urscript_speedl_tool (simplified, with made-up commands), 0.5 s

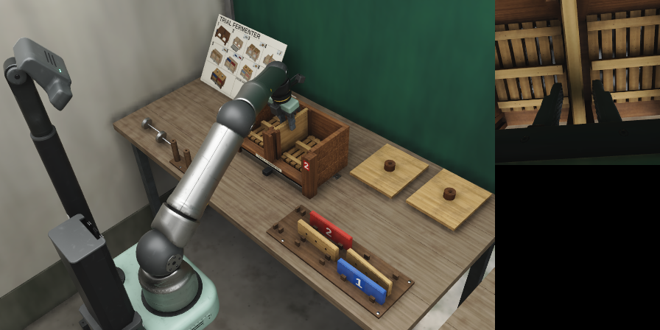R 44 1080 1420, 13 98 12, 67 0 -75, 35. Base. Camera 1234, -6 66 75, 100 9 0

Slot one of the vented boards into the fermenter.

speedl(in_tool([0.009, 0.004, -0.060, 0.00, 0.00, 0.00]), a=5)
rq_move(172)
set_base([0.000, 0.000, 0.000])
